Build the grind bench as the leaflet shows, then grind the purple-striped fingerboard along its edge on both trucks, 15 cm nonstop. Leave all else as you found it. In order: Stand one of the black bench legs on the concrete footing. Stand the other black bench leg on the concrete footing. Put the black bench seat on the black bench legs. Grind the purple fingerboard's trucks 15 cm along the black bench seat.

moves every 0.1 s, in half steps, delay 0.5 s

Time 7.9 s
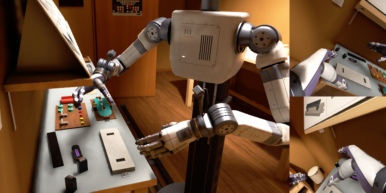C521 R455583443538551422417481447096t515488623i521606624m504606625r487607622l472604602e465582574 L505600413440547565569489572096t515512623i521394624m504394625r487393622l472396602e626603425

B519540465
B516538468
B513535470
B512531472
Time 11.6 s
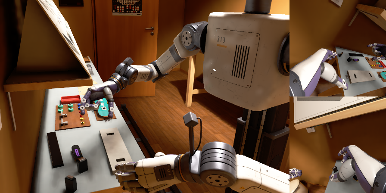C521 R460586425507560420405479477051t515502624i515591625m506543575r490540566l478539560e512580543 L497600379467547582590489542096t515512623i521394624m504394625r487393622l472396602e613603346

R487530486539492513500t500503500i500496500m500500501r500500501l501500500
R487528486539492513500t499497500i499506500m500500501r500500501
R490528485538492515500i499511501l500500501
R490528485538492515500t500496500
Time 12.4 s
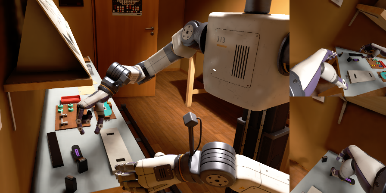C521 R454601421499594465413482454023t515519624i515572625m506543574r490540566l479539559e495579528 L497600379468547582590489542096t515512623i521394624m504394625r487393622l472396602e613603346

R491532488538492515500
R493536489536492514500
R493538492531494511500
R497538494521496507500
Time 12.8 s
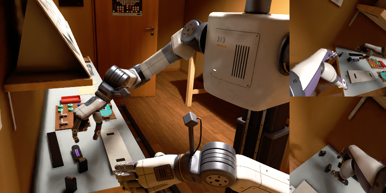C521 R451607419491599491417488445030t515516624i515578625m506543574r490540566l479539559e489581517 L497600379468547582590489542096t515512623i521394624m504394625r487393622l472396602e613603346

R498530496511498504500
R498516499
R500506500
R501502498500500500500
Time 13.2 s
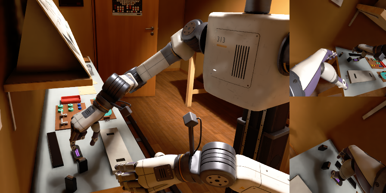C521 R449613418482597516422496438030t515516624i515578625m506543574r490540566l479539559e485582507 L497600379468547582590489542096t515512623i521394624m504394625r487393622l472396602e613603346

hold
R500500500
hold
hold
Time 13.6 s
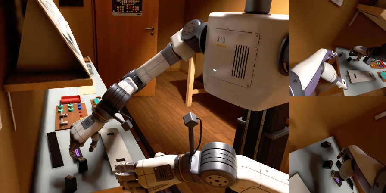C521 R448619417478594526423500436030t515516624i515578625m506543574r490540566l479539559e485584503 L497600379468547582590489542096t515512623i521394624m504394625r487393622l472396602e613603346

hold
R499514502t500504500i500497500
R498528503t501514498i501487498m500500498r500500498l500500499
R497536505t500506500i500495500m500500499r500500499l501500500
R495534504500498500500t500498501i500502501m500500501r500500501l500500501e503502506
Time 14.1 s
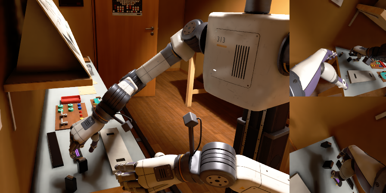C521 R448619417478594526423500436030t515516624i515578625m506543574r490540566l479539559e485584503 L497600379468547582590489542096t515512623i521394624m504394625r487393622l472396602e613603346

R495532504l500500501e503500506
R496528502t500496500r500500501e504502505
R499518502
hold
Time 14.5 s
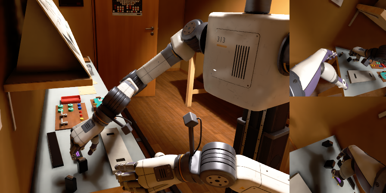C521 R448622418478594526423500436018t516524623i516570624m506543573r490540565l479539559e486585503 L497600379468547582590489542096t515512623i521394624m504394625r487393622l472396602e613603346

R500500500
hold
hold
Rt500505500i500494500
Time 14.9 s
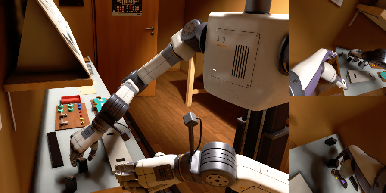C521 R447628418478594526424500435025t515519624i515575626m506543574r490540566l479539560e487585504 L497600379467547582590489542096t515512623i521394624m504394625r487393622l472396602e613603346

hold
Rt500505500i500494499
Rt500504500i500494499
Rt500503500i500495500
Rt500499500i500501500
Rt500507498i501494498m500500499r500500499l500500499
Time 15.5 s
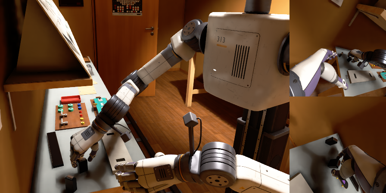C521 R447629418478594526424500435022t515521624i515572626m506543574r490540566l479539560e487585505 L497600379468547582590489542096t515512623i521394624m504394625r487393622l472396602e613603346

Rt501516496i502486496m500500497r500500497l501500497
Rt502521494i503481494
Rm500500497r500500497l501501497
Ri502481494m500500497r500500497l501500497
Rm500500497r500500497l500500498
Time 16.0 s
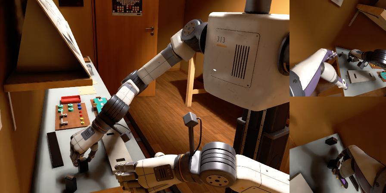C521 R447629418478594526424500435016t515524624i515568626m506543574r490540566l479539560e487585505 L497600379468547582590489542096t515512623i521394624m504394625r487393622l472396602e613603346

Rm500500497r500500497l500500498
Rm500500497r500500497l500500498
hold
R500496500m500500497r500501498l500501498
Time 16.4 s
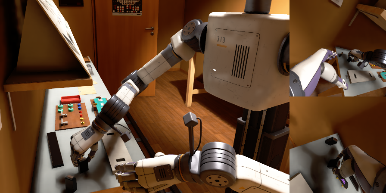C521 R447629418478594526424500435014t515526624i517567625m506544571r490540563l479539557e487585505 L497600379468547582590489542096t515512623i521394624m504394625r487393622l472396602e613603346

R502476508500502500500
R505458524500504500500
R514460556500510500500m500501498r499501499l500501499
R520474585500516500500
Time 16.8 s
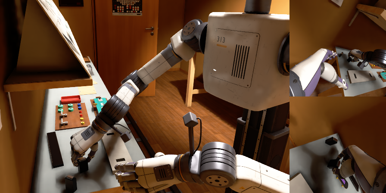C521 R447629418478594526424500435014t515526624i515566625m507544567r490540559l479540554e487585505 L497600379468547582590489542096t515512623i521394624m504394625r487393622l472396602e613603346

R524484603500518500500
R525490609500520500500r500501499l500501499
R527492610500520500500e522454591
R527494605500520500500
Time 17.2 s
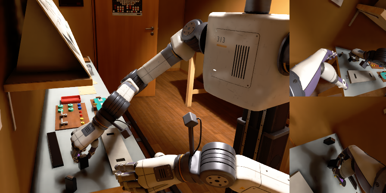C521 R448625420478594526423500436014t515526624i515566625m507544565r490541558l479540552e487584506 L497600379468547582590489542096t515512623i521394624m504394625r487393622l472396602e613603346

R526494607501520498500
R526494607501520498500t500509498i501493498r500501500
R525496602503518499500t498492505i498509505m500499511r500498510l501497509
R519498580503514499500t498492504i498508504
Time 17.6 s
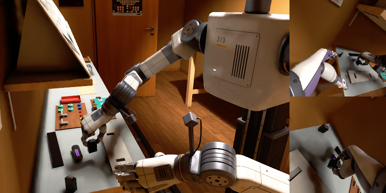C521 R453621439481594528416499446014t515526624i515566625m507545563r490542557l478542551e490579522 L497600379468547582590489542096t515512623i521394624m504394625r487393622l472396602e613603346

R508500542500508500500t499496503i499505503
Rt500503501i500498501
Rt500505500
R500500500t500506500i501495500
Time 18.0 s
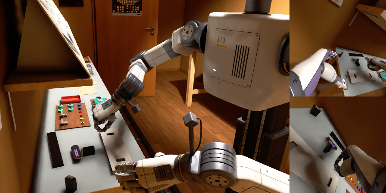C521 R458619458485594530410499456000t517541620i517552621m507545563r490542556l478542551e496567540 L497600379467547582590489542096t515512623i521394624m504394625r487393622l472396602e613603346

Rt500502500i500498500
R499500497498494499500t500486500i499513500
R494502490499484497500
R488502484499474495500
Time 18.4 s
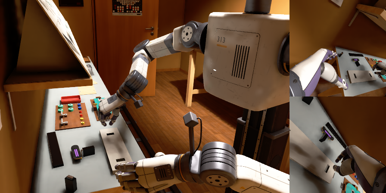C521 R461619471487594531407499464000t515536624i516559625m507543574r490540566l479539559e498557547 L497600379467547582590489542096t515512623i521394624m504394625r487393622l472396602e613603346

R487502479497466494500
R488502477497462494500t500498500
R488504477498460492500
R485504478496460491500
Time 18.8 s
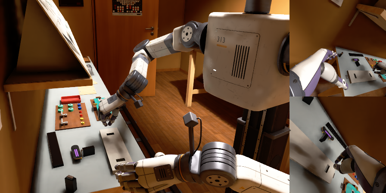C521 R461619471487594530407500463000t515537625i516558626m507544574r490540566l479539560e498557548 L497600379468547582590489542096t515512623i521394624m504394625r487393622l472396602e613603346

R486504476496460491500
R486504476497462494500
R486504476497460494500
R487504479496460491500
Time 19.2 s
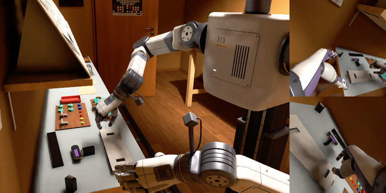C521 R459619468485595527416502446016t515526624i515569626m507544574r490540566l479539560e498553549 L497600379468547582590489542096t515512623i521394624m504394625r487393622l472396602e613603346

R485502478496460491500
R486502476495460493500
R486504476497460494500
R486504476498460492500
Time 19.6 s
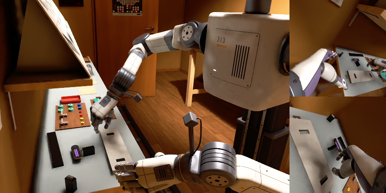C521 R456620463484596521434506425016t515525624i515569626m507544574r490540566l479539560e497550549 L497600379467547582590489542096t515512623i521394624m504394625r487393622l472396602e613603346

R484502475498460492500
R486504476498460492500
R485504478497460494500
R486504476495460493500
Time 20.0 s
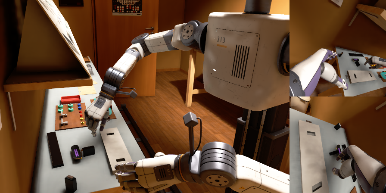C521 R453621458485598514457507410016t515525624i515569626m507544574r490540566l479539560e495549548 L497600379467547582590489542096t515512623i521394624m504394625r487393622l472396602e613603346

R486504476496460491500
R486504476498460492500
R484502475498460492500
R485502478497462494500
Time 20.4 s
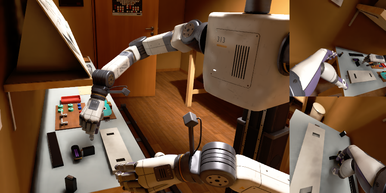C521 R450622452487599508487506401016t515525624i515569626m507544574r490540566l479539560e492553544 L497600379468547582590489542096t515512623i521394624m504394625r487393622l472396602e613603346

R485504478497464494500
R489504482499470495500
R492502486500478496500
R495500493499488497500
